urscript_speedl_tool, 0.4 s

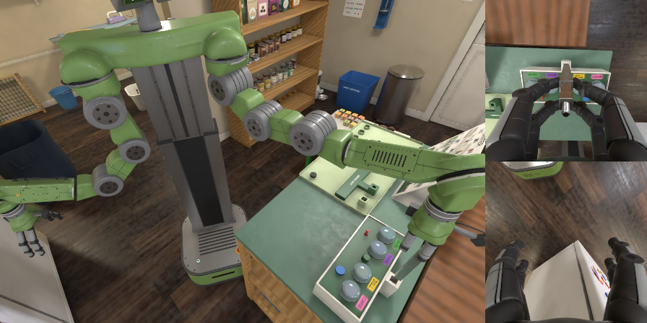R -802 747 444, 0 100 0, 13 0 -99, 126, tips 18 -74 147, 18 74 147, -18 74 147, -18 -74 147. L 384 585 269, 5 100 -5, -72 0 -70, 11, tips 19 13 145, 18 -14 145, -18 -5 142, -18 4 141. Base. Camera 853, -5 69 72, 100 8 0

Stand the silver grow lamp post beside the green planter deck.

speedl(in_tool([0.000, 0.000, 0.000, 0.00, 0.00, 0.00]), a=5) # right
rq_move(0) # right
set_thumb([0.000, 0.000, 0.000]) # right
set_index([0.000, 0.000, 0.000]) # right
set_middle([0.000, 0.000, 0.000]) # right
set_ring([0.000, 0.000, 0.000]) # right
speedl(in_tool([-0.006, -0.003, 0.023, 0.00, 0.00, 0.00]), a=5) # left
rq_move(254) # left
set_thumb([0.000, 0.000, 0.000]) # left
set_index([0.000, 0.000, 0.000]) # left
set_middle([0.000, 0.000, 0.000]) # left
set_ring([0.000, 0.000, 0.000]) # left
set_base([0.000, 0.000, 0.000])
